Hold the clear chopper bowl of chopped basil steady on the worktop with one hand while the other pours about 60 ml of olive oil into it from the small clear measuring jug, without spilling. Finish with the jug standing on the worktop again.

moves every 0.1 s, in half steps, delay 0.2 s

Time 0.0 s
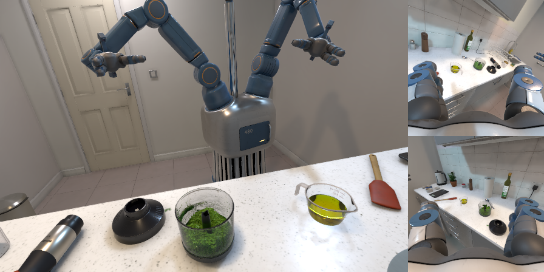C522 R434498415572507431430508429115t500428616i515570617m485570617e453455485 L596505436450507414420458543114t500572616i515429617m485429617e613445535

hold
R500502500 L500504500
R500512500e500514500 L500512500e500514500
R500526500e500528500 L500524500e499528503
R500538500e500538500 L500536500e499538503
R500544500e497542499 L500546500e502542495
R500550500e496544500 L500552500e504544489
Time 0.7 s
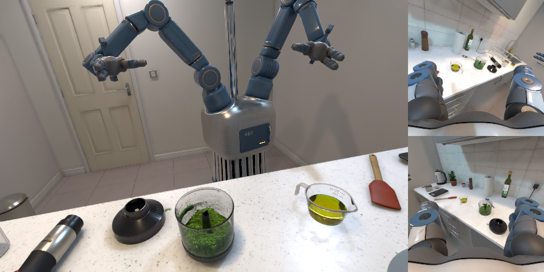C522 R434504415572507431430508429115t500428616i515570617m485570617e453460485 L596511436450507414420458543114t500572616i515429617m485429617e613450535

R500546500e497542499 L500546500e502542495
R499540503e500540500 L498540501e500540500
R499538503e500540500 L499538503e499540503
R500540500e500540500 L501538502e498540501
R500540500e500540500 L500540500e500540500
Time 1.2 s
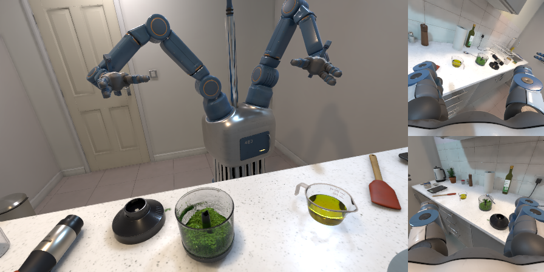C522 R434516415572507431430508429115t500428616i515570617m485570617e452472485 L596524436450507414420458543114t500572616i515429617m485429617e614462533

R500540500e500540500 L500540500e500540500
R500538500e500540500 L500538500e501540502
R500538500e500540500 L500538500e500540500
R500538500e500540500 L500538500e500540500
R500538500e502540499 L500538500e498540501
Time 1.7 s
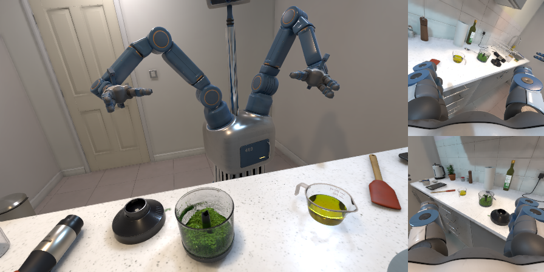C522 R434528415572507431430508429115t500428616i515570617m485570617e452483485 L596535436450507414420458543114t500572616i515429617m485429617e614473533

R501538502e502540499 L500538500e499540503
R501534502e503538501 L500532500e499540507
R500522500e505532502 L501522502e496532511
R500508500 L499510503e496516506
hold
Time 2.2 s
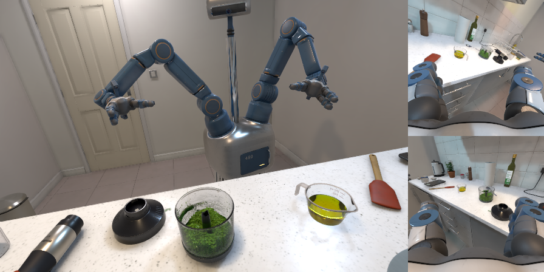C522 R434537415572507431430508429115t500428616i515570617m485570617e453493485 L596544436450507414420458543114t500572616i515429617m485429617e613483535

hold
hold
hold
R524502490503500503500 L500500500
R549504477507500506500
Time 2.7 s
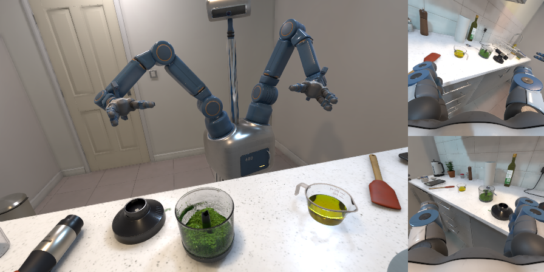C522 R434537415572507431430508429115t500428616i515570617m485570617e453494485 L595544436450507414420458543114t500572616i515429617m485429617e613484535

R573504467510500509500
R586504461513500510500
R591504459513500510500
R591506459513500510500
R591506459513500510500
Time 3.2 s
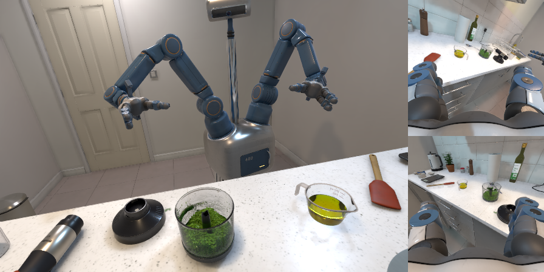C522 R456538405571520432430510430115t500428616i515570617m485570617e464487486 L595544436450507414420458543114t500572616i515429617m485429617e613484535

R588506458514500512500
R588508458516502511500
R591508459515502509500
R591508459515502509500
R589508459516502511500
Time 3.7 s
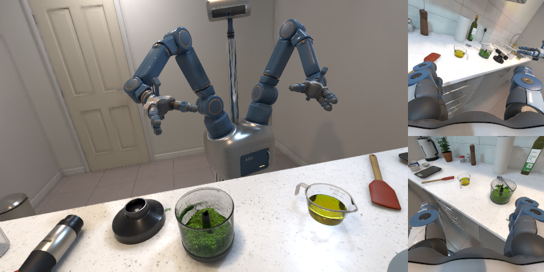C522 R479540394568534435428512431115t500428616i515570617m485570617e473483488 L596544436450507414420458543114t500572616i515429617m485429617e613484535

R588508458515502509500
R588510458513504510500
R588512458515504509500
R588512458515506509500
R588514458514506507500
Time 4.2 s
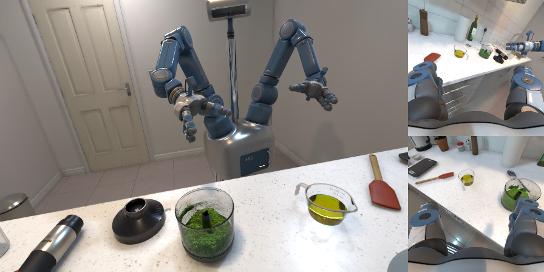C522 R506544380562551440425516436115t500428616i515570617m485570617e473484484 L596544436450507414420458543114t500572616i515429617m485429617e613484535

R588516458512508508500
R586516457511510506500
R586514457509510507500
R582518458509512507500
R577520460507514506500
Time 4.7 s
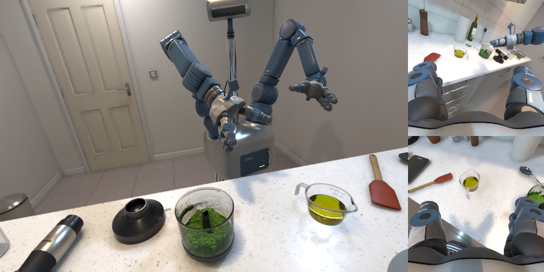C522 R528547369555560442420517443115t500428616i515570617m485570617e472490469 L595544436450507414420458543114t500572616i515429617m485429617e613484535

R573524462505518507500
R573528462503520507500
R571532463501522508500
R562536467499526509500
R554538468496530511500
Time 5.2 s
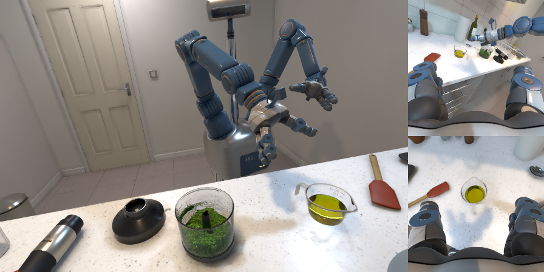C522 R551555357539566436410514459115t500428616i515570617m485570617e493492457 L596544436450507414420458543114t500572616i515429617m485429617e613484535

R543538473492532512500
R530538478488530514500
R515530485488526512500
R504522489491522508500
R498512494493512505500
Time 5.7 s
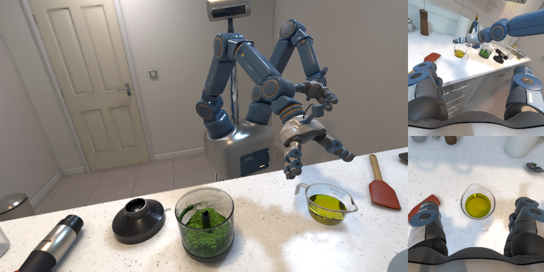C522 R561564352517563424402503481115t500428616i515570617m485570617e529496459 L596544436450507414420458543114t500572616i515429617m485429617e613484535

R497504497497504503500
hold
hold
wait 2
R498500501
hold
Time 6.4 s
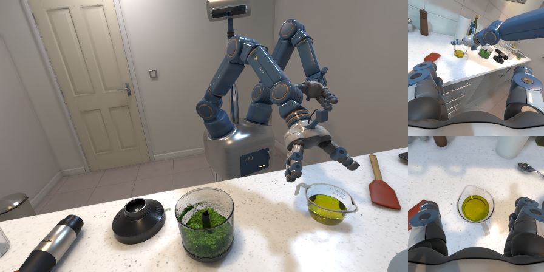C522 R561566351511561422401500486115t500428616i515570617m485570617e536499460 L596544436450507414420458543114t500572616i515429617m485429617e613484535

R498500501
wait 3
R500516496t500504500i500495500m500495500
R501536491t500505500
R502554488i500496500m500496500
R503562486t500501500i500499500m500499500
R501554487t500506502i500496501m500496501
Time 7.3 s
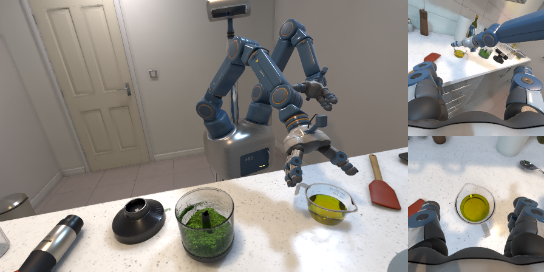C522 R561571349511561422401500486111t500432616i515566618m485566618e539503458 L596544436450507414420458543114t500572616i515429617m485429617e613484535

R501542491t500502500i500499500m500499500
R500528496t500505501i500497501m500497501
R501518497t500506501i500495501m500495501
R499508498t500498499i500501499m500501499
hold
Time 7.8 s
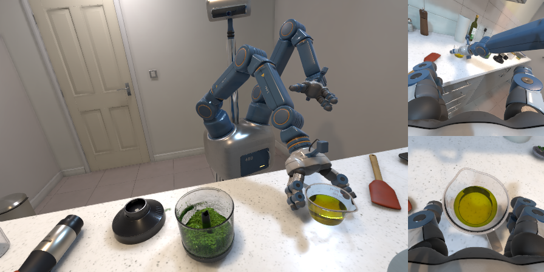C522 R561584347511562422401500486104t500437617i515563618m485563618e543509453 L596544436450507414420458543114t500572616i515429617m485429617e613484535

hold
hold
hold
hold
R500498500
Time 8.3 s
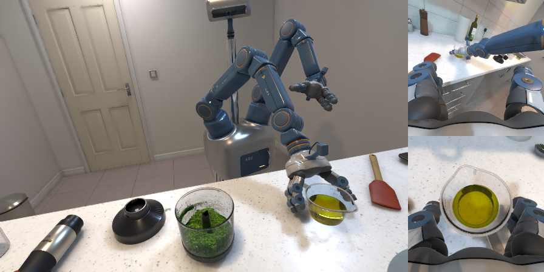C522 R561584346511562422401500486107t500435616i515564617m485564617e543510453 L596544436450507414420458543114t500572616i515429617m485429617e613484535

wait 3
Rt500505500i500494500m500494500
Rt500511500i500489500m500489500
Rt500511500i500488500m500488500
Rt500511500i500488500m500488500
Rt500511500i500488500m500488500
Rt500511500i500492500m500488500
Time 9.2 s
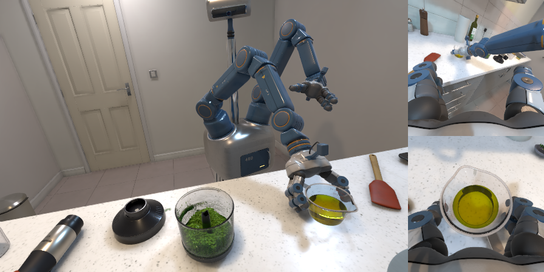C522 R561584346511561422401500486085t500445616i515553617m485553617e543510453 L596544436450507414420458543114t500572616i515429617m485429617e613484535

Rt500499500i500502500m500488500
Rm500488500
Rt500502500i500497500m500500499
Rt500509499i500493500m500499499
Rt500515499i500489500m500497499
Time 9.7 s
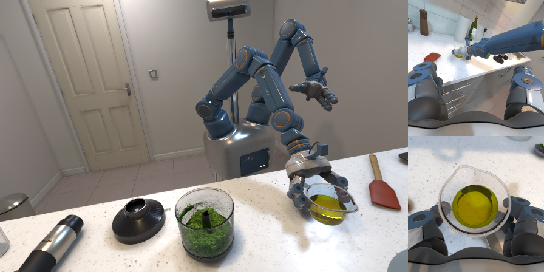C522 R561584346511562422401500486075t500448616i515551617m485540618e543510453 L596544436450507414420458543114t500572616i515429617m485429617e613484535

Rt500514499i500489500m500494499
R501490502t500514499i500487500m500491499
R501476502i500486499
R496458500500498500500 L488500492
R489442500500496500500 L469502479499500498500
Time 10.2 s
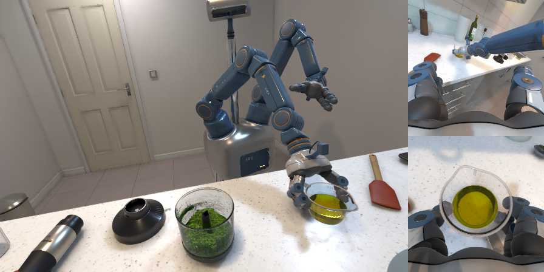C522 R561582346511562422401500486071t500452616i515551617m484541617e542509454 L596544436450507414420458543114t500572616i515429617m485429617e613484535

R474434500500488500500 L448506461499502494500
R454430498502478499500 L432508449501502493500
R440434497501472497500 L423508444499500494500
R431446497499470498500 L427508447499500494500
R431458497500470500500 L435508450499500494500
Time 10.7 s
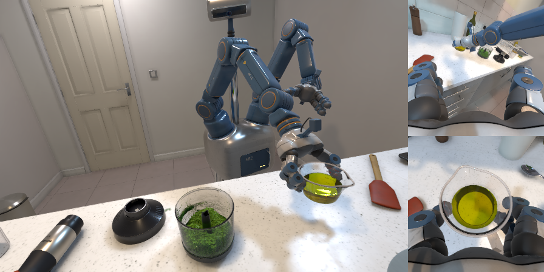C522 R552565346522562425404500472071t500452616i515550617m484541617e517497452 L581546425450509414419461544114t500572616i515429617m485429617e611484524

R429464498500472500500e364508489 L438508453499502494500
R424470496500472500500e382516494 L436508453499502494500
R420476495500472500500e392524497 L435508450499500494500
R409478496500472500500e397530499 L430510443501500491500
R403484496500472500500e410534499 L424512439501502491500
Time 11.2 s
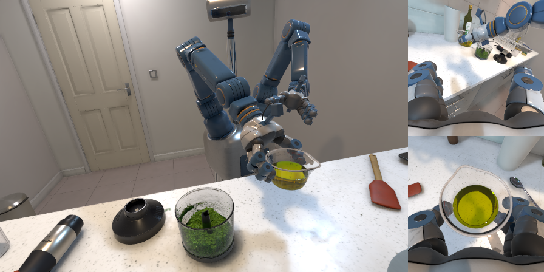C522 R532557345541562433415500448071t500452616i515550617m484541617e482499450 L563548411449512415417467545114t500572616i515429617m485429617e606486509

R402488494502472504500 L424512439501502491500
R404492495503474507500 L426512438501502491500
R404496495506478508500 L426512438498502490500
R402500494505480511500 L426514438498502490500
R402504494506482513500 L427514436500502489500
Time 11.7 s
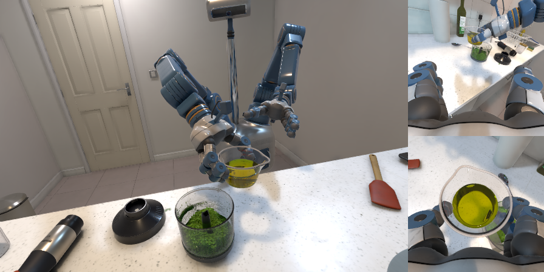C522 R505553344552566446430497428071t500452616i516550617m484541617e465508449 L541552393449516416415474546114t500572616i515429617m485429617e593492492

R404504495504484514500 L428516435500500489500
R405504497504488515500 L431518436499500487500
R411506497505490517500 L431518436499502487500
R425508498503492516500 L432520433501502487500
R442506497502496514500 L438524431500504485500
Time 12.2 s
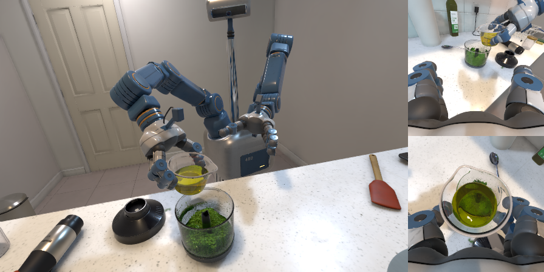C522 R478555343549576457442492419071t500452616i516550617m484541617e461518443 L521557376449522417414484548114t500572616i515429617m485429617e576502479

R454504498503500512500 L439526430498504481500
R472502501501500508500 L451528436498502481500e447568462
R489500500 L464528446499502483500e462566466
L481518467499502487500e483546477
R503498501 L498506486e496520491
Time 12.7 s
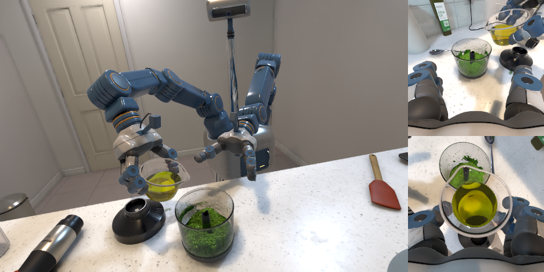C522 R468556342543580459445488418071t500452616i516550617m484541617e462522440 L505565358451530418414498551114t500572616i515429617m485429617e562520468

hold
hold
hold
hold
hold
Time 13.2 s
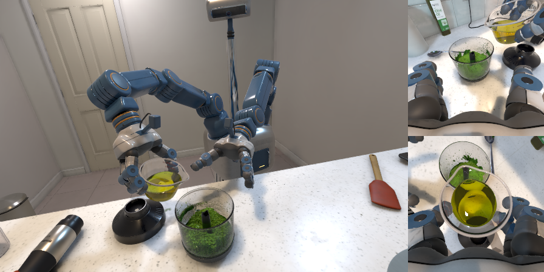C522 R468556342543581459445488418071t500452616i516550617m484541617e462522439 L504566356451531418414500551114t500572616i515429617m485429617e562522466

hold
L501498502
hold
hold
hold
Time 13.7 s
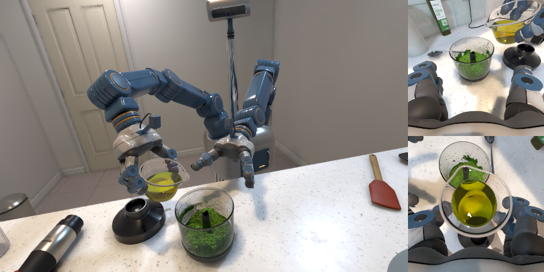C522 R468556342543581459445488418071t500452616i516550617m484541617e462522439 L505566356451531418414500551114t500572616i515429617m485429617e562522467

L499500498i500501500m500501500
L494512485496498502500t500497500i500503500m500503500
R498498501 L487524471491494504500t500496502i500503501m500503501
L479532457486490508500t500499500i500502500m500502500
L474534450482490510500t500498501i500502501m500502501
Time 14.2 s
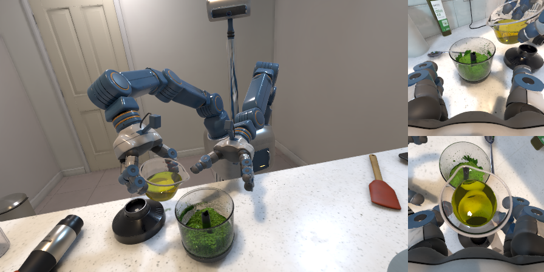C522 R468556342543580459445488418071t500452616i516550617m484540617e462522439 L503569353453528416413500549114t500570616i515432618m485432618e558527465

R500498500 L476528454482490508500t500494502i500505502m500505502
R500498500 L482520462485492506500t500499500i500499500m500499500
L482512473489494505500t500498501i500502501m500502501
L491506484491494504500t500496502i500504501m500504501
L498502494t500494502i500505501m500505501
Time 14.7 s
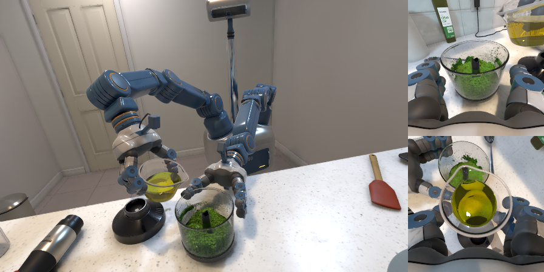C522 R468556342543581459445488418071t500452616i516550617m484540617e462523439 L497576341459512410409500542109t500567618i515434619m485434619e548556461

Li500504501m500504501
hold
L500498500t500500499i500502500m500500499
hold
hold
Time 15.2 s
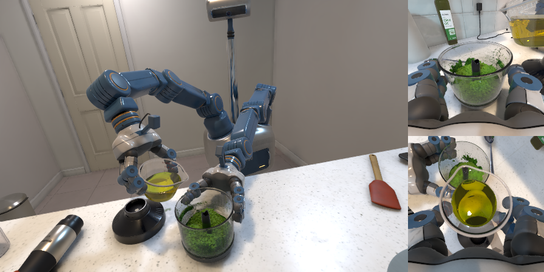C522 R468556342543580459445488418071t500452616i516550617m484540617e462523439 L497576341459511409409500541102t500563619i515437619m485438620e548563461

Li500501500
Lt500501500m500499500
hold
hold
hold
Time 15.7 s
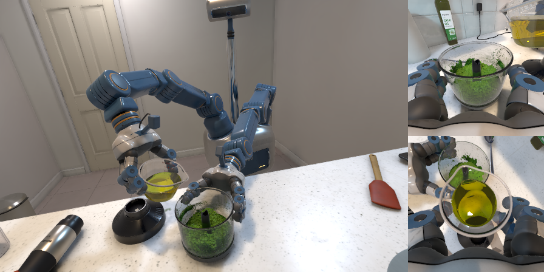C522 R468556342543581459445488418071t500452616i516550617m484540617e462523439 L497576340459511409409500541104t500564618i515437619m485437619e548563461

Lt500499500
hold
Le501512497
hold
Le501512497
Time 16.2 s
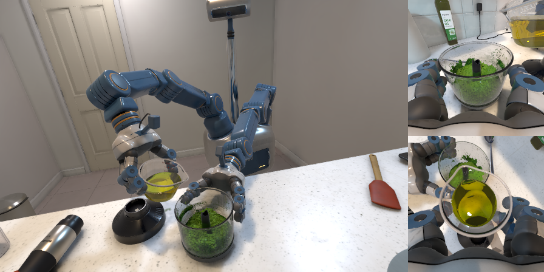C522 R468556342543580459445488418071t500452616i516550617m484540617e462523439 L497576340459511409409500541104t500564618i515437619m485437619e548564461

Li500501500
hold
hold
hold
hold
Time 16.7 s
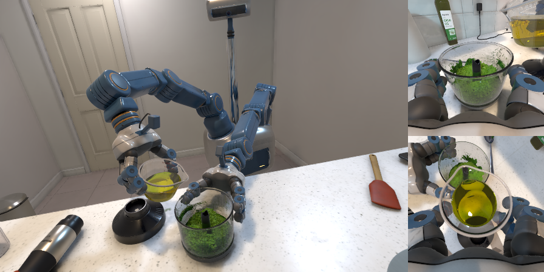C522 R468556342543580459445488418071t500452616i516550617m484540617e462522439 L497576340459511409409500541104t500564618i515437619m485437619e548565461

hold
L498500501
Re499506498
Re496498500
R498496501e494490501
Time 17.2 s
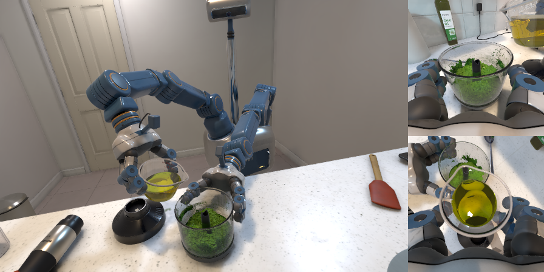C522 R468557342543581459445488418071t500452616i516550617m484540617e463524439 L497577340459511409409500541104t500564618i515437619m485437619e548566461

L499496503e497484499
hold
hold
hold
hold
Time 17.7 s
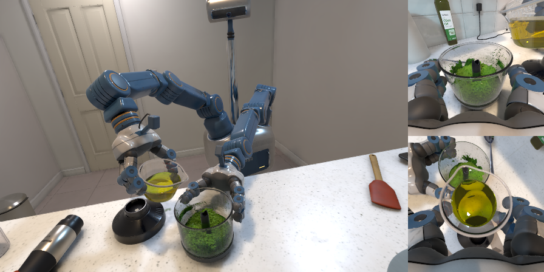C522 R468557342543580459445488418071t500452616i516550617m484540617e463524439 L497576340459511409409500541104t500564618i515437619m485437619e548564461

hold
hold
hold
hold
hold
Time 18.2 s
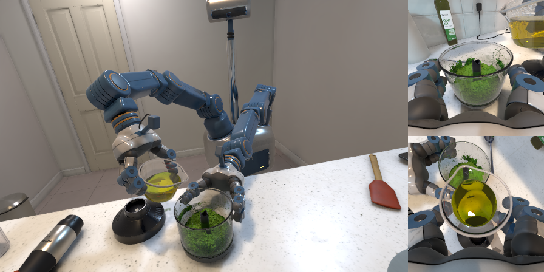C522 R468557342543580459445488418071t500452616i516550617m484540617e463524439 L497576341459511409409500541104t500564618i515437619m485437619e548564461

hold
hold
hold
hold
hold
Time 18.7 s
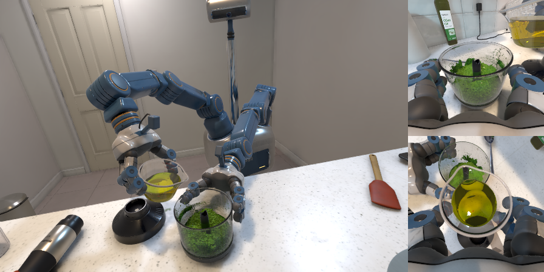C522 R468557342543580459445488418071t500452616i516550617m484540617e463524439 L497576341459511409409500541104t500564618i515437619m485437619e548564461

hold
Lt500498500i500502500m500502500
Lt500496501i500504501m500503501
hold
Lt500496501i500504501m500503501
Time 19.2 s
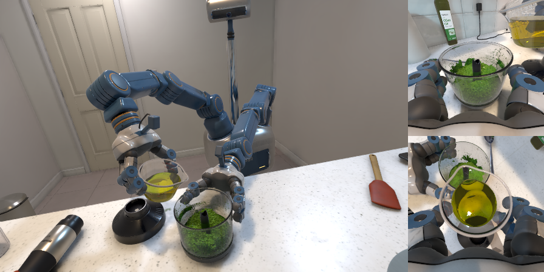C522 R468557342543580459445488418071t500452616i516550617m484540617e463524439 L497576341459511409409500541101t500562618i515438619m485439619e548564461

hold
Lm500502500
hold
hold
Lt500496501i500506501m500503500
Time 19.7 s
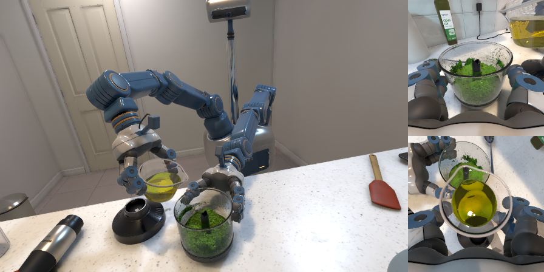C522 R468557342543580459445488418071t500452616i516550617m484540617e463524439 L497576340459511409409500541100t500562618i515438619m485440619e548564461

Lt500494501i500507501m500505500
Lt500493501m500505501
Li500507501
Lt500492501i500508501m500505501
hold
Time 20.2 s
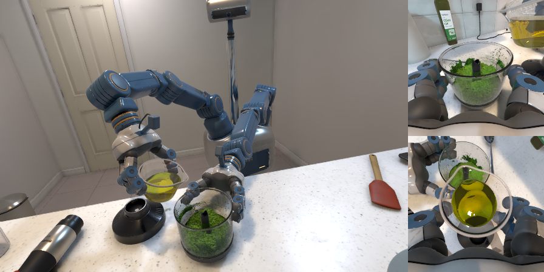C522 R468557342543580459445488418071t500452616i516550617m484540617e463524439 L497576340459511409409500541099t500561618i515438618m485440619e548564461

hold
hold
Lm500506500
hold
hold
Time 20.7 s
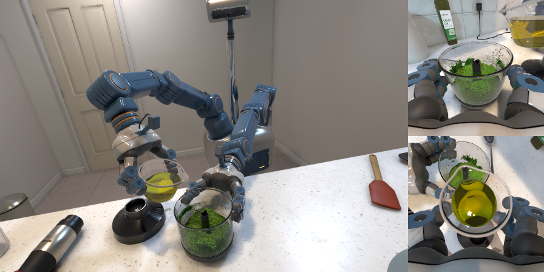C522 R468557342543580459445488418071t500452616i516550617m484540617e463524439 L497576340459511409409500541099t500561618i515438618m485441619e548564461

hold
hold
hold
hold
R500500500502500510500
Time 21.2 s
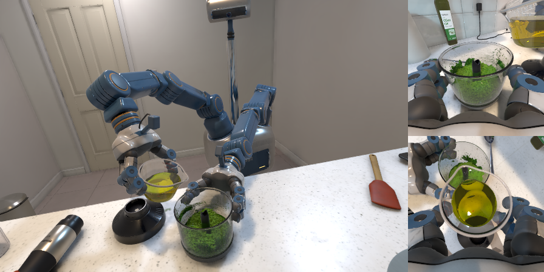C522 R468557342543580459445488418071t500452616i516550617m484540617e463524439 L497576340459511409409500541099t500561618i515439618m485441618e548564461

R501502497503500518500
R506500498505500522500
R506498499505500522500
R506496499503500523500
R506496499503500523500
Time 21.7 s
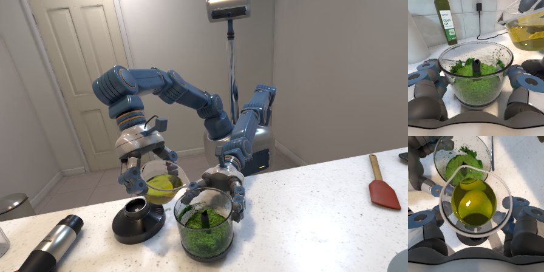C522 R469557341530588462447483417071t500452616i516550617m484540617e468523437 L497576340459511409409500541099t500561618i515439618m485441618e548564461

R506496499503500516500
R504496500502500510500
R501498502501500508500
R501498502501500506500
R503496501502500504500
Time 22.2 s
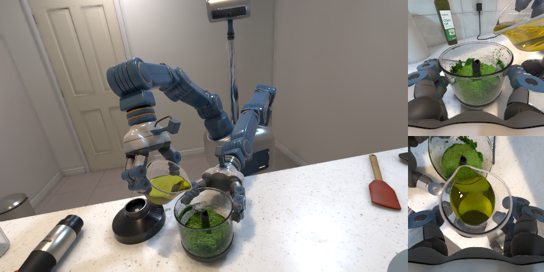C522 R470557341517592464450477417071t500452616i516550617m484540617e472521436 L497576340459511409409500541099t500561618i515439618m485441618e548564461

R503496501502500504500
R501496502500500504500
R501496502500500504500
R501496502500500504500
R502498499502500504500
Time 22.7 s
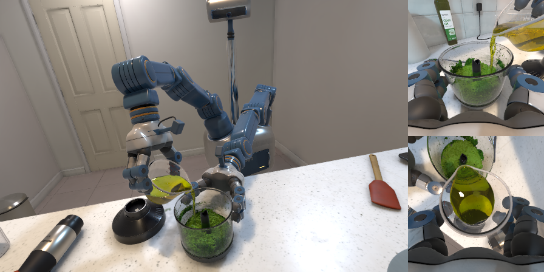C522 R470556341513593465451476416071t500452616i516550617m484540617e474521435 L497576341459511409409500541099t500561618i515439618m485441618e548564461

R500496500502500504500
R501496502501500506500
hold
R501496502502500504500t500513498i498487499
R500496500502500504500
